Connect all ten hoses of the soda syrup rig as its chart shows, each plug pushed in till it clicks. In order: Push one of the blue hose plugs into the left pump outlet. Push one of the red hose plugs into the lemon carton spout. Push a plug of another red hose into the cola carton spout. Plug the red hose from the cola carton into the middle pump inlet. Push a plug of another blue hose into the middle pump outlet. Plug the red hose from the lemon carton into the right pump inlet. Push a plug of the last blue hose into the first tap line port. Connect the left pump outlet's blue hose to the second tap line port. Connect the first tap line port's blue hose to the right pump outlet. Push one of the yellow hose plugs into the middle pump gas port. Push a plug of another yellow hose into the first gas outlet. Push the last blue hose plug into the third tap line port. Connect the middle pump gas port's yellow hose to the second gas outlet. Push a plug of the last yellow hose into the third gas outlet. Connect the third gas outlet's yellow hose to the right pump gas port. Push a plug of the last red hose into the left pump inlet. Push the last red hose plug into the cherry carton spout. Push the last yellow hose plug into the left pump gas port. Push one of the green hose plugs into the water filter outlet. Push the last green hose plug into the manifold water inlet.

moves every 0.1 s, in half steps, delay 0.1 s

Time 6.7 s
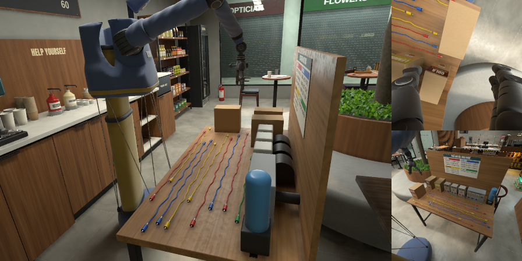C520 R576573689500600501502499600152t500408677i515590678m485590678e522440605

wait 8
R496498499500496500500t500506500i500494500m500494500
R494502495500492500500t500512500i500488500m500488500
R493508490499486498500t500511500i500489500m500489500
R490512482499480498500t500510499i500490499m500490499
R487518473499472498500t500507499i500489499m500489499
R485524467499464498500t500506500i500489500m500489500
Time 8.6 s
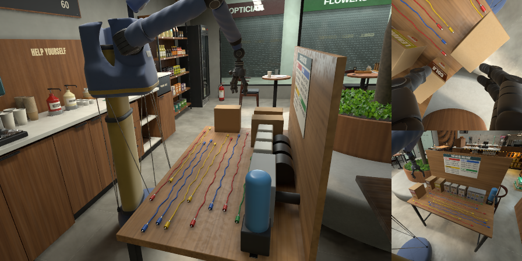C520 R571584675502600501454500589104t500432677i515558678m485558678e520443593

R479566446501444497500t500509500i500488495m500488495e498552446
R480576448501444497500t500509500i500488490m500488490e498562446
R479584452501444497500t500510500i500487483m500487483e499576442
R478588450501446497500t500510500i500489487m500489487e496588439
R481584452501450497500t500511493i500489492m500489492e492586442
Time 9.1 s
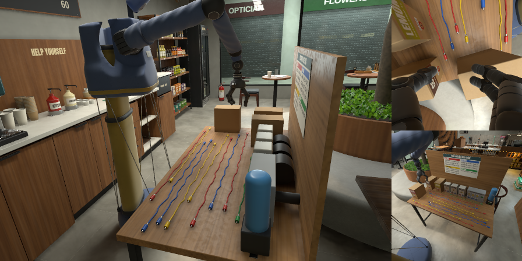C520 R567603661503600504416500555071t500445677i515539668m485539668e520458578

R485588459501458497500t500512488i500490497m500490497e495580456
R490590468501464497500t500512484i500489499m500489499e494588460
R493592477501474497500t500512488i500495500m500495500e499590477
R498590486502484499500t500510493i500495500m500495500e499592484
R503582495t500508498i500497500m500497500e498594488
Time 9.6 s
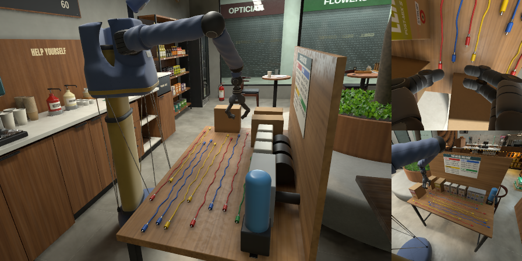C520 R564627651502600506402501521037t500464661i515523660m485523660e519479567

R503580497t500506500
R504566499t500505500
R504550501t500502500
R501536502499500498500t500505498i500497499m500497499
R498522501t500503500i500499500m500499500
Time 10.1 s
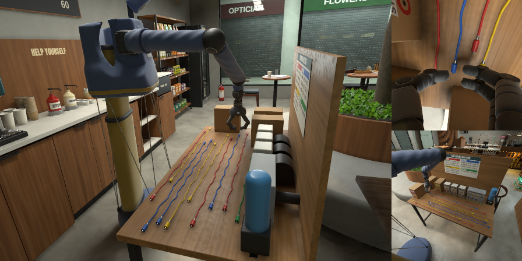C520 R565647649502600507402500518024t500474659i515521660m485521660e519497568

R499508503t500504498i500497499m500497499
Rt500508496i500494497m500494497
Rt500502501i500501501m500501501
hold
Rt500497503i500504502m500504502
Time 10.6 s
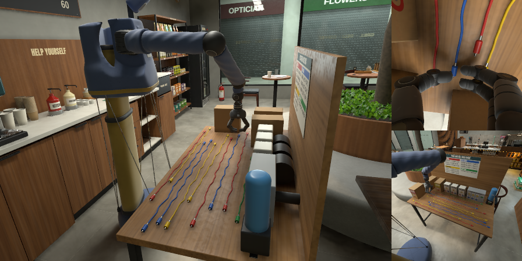C520 R566650649502600507402501518012t500481656i515516658m485516658e519499568

hold
R497496503
R497494503
R497494503
hold
hold
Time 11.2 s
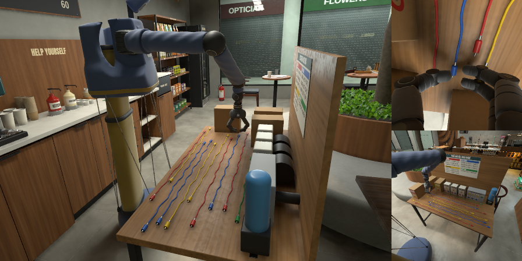C520 R565650649502600507402501518019t500478659i515520660m485520660e519499568

R501504502500498500500
R503512501500494500500
R506526500499490498500
R510534499499490498500e500536508
R506534500e497546503
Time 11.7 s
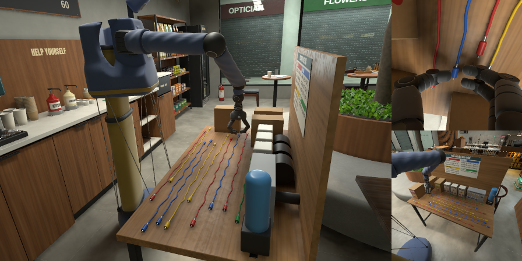C520 R567654649502600507401502513019t500478659i515520660m485520660e520501569

R502528499500496500500e496540501
R496522501e496530499
R497514503e499522504
R497508503
Ri500501501
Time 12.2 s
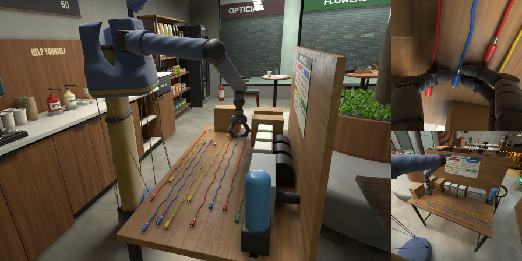C520 R567660649502600507401501511019t500479659i515519659m485520660e519508570

hold
hold
Ri500502502
Rt500505501i500497502m500495500
Rt500505500
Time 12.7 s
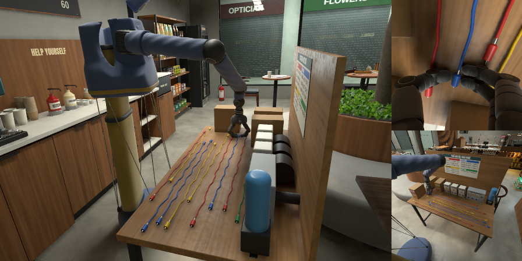C520 R567660649502600506401501511019t500479658i515519659m485520660e519509570

Rm500495500
Rt500503500i500496501m500495500
Rt500498500m500499500
Ri500496501
Rt500501499i500500501m500497498
R500502500t500506497i500497499m500494497
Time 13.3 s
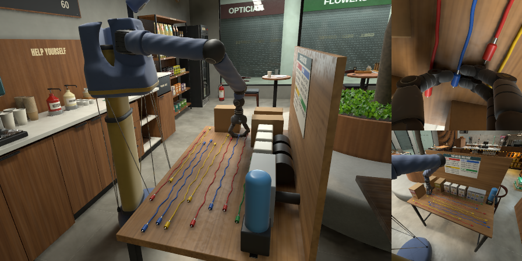C520 R567660649502600506401501511011t500481658i515515659m485515660e519509570

Rt500510495i500495498m500491496
Rt500511495i500493498m500491496
R498498501
R499494503i500493498
R499486503
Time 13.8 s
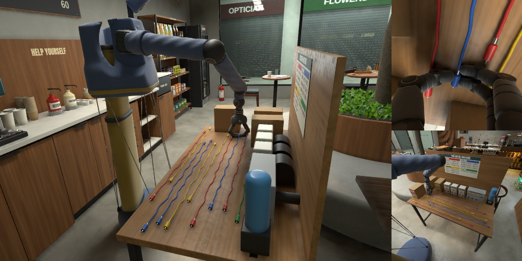C520 R567660649502600506401501511008t500484657i515515658m485513660e519509570

R499474503m500490495
R498464501
R499462503
R499470503
R501478502
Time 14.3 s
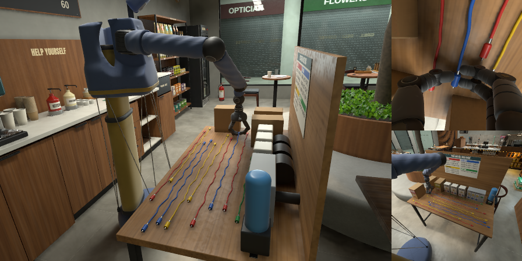C520 R567654649502600507401502511007t500484657i515515659m485514660e519505568

R498488501
hold
hold
R499496503
hold
R499492503
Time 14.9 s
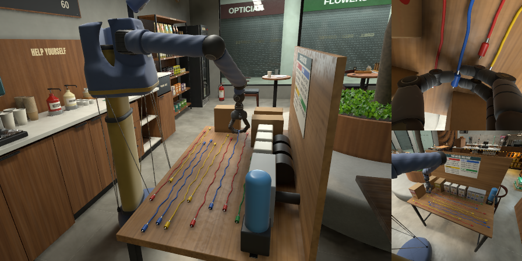C520 R567652649502600507401501511007t500484657i515515659m485514660e519504567

R498486501
R498472501
R496456501
R492448496500506500500
R488450487498512501500e488472476
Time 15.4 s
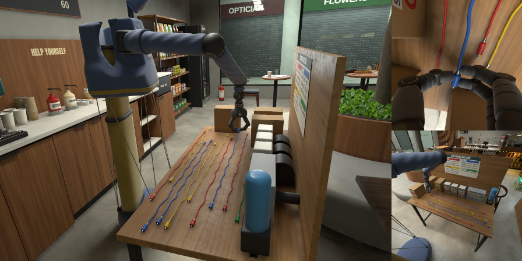C520 R567647649502600507401501511007t500484657i515515659m485514660e518501566

R480460475498520501500e484482469
R473472467500528500500e477490459
R467480454500536500500
R463482440500544500500
R462486430500550500500
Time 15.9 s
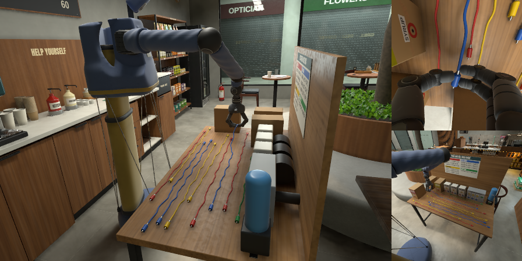C520 R562638641504600506405502531007t500484657i515515659m485514660e513495556

R467488422500556500500
R476492417500558500500e448504434
R482494416499556503500e450504440
R486496414499556503500e452504446
R488498414498558501500e450504447
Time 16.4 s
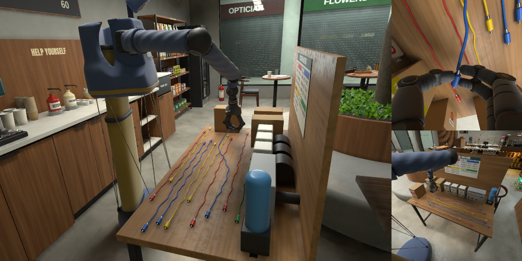C520 R555636620506600504431502572007t500484657i515515659m485514660e500496538

R491500411498558501500e448506447
R495502409500556500500e450510453
R504506411500554500500e456510461
R512510412497552499500
R519514419497546499500
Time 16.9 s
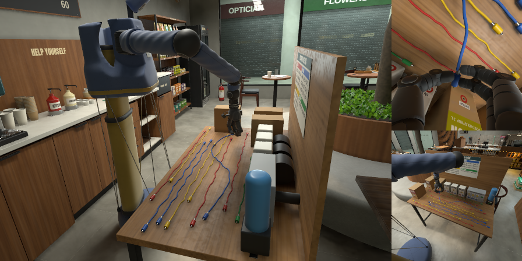C520 R555637597507600501475501597007t500484657i515515659m485514660e487498525

R520516431498540501500
R528522443500532500500
R537536457499522498500
R543542470499512498500
R540540481e527524525
